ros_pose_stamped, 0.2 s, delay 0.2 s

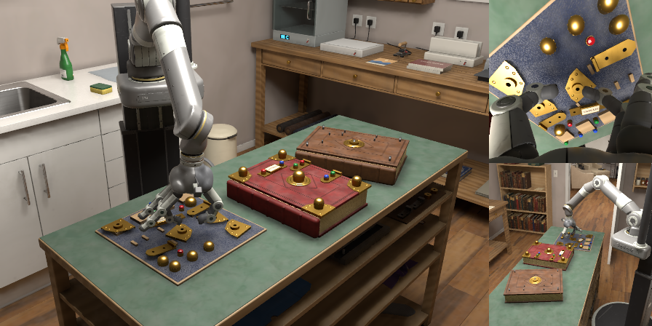R 693 4 914, 0 -8 -100, -9 -99 8, 40, tips 0 -33 158, 30 122 159, 0 30 160, -30 123 159. Base. Camera 1832 -204 1616, -87 27 -42, 30 95 0
pose: {position: {x: 0.6929, y: 0.0036, z: 0.9141}, orientation: {x: 0.998, y: -0.045, z: 0.000, w: 0.039}}
gripper: {position: 0.0397}
thumb: {thumb_x: 0.0000, thumb_y: -0.0327, thumb_z: 0.1579}
index: {index_x: 0.0303, index_y: 0.1223, index_z: 0.1592}
middle: {middle_x: 0.0000, middle_y: 0.0303, middle_z: 0.1601}
ring: {ring_x: -0.0303, ring_y: 0.1230, ring_z: 0.1586}
base: {forward: 0.0000, left: 0.0000, turn_left: 0.000}

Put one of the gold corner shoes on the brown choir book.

pose: {position: {x: 0.6761, y: -0.0118, z: 0.9163}, orientation: {x: 0.999, y: -0.041, z: 0.003, w: 0.035}}
gripper: {position: 0.0325}
thumb: {thumb_x: 0.0000, thumb_y: -0.0291, thumb_z: 0.1579}
index: {index_x: 0.0303, index_y: 0.1251, index_z: 0.1563}
middle: {middle_x: 0.0000, middle_y: 0.0267, middle_z: 0.1601}
ring: {ring_x: -0.0303, ring_y: 0.1240, ring_z: 0.1576}
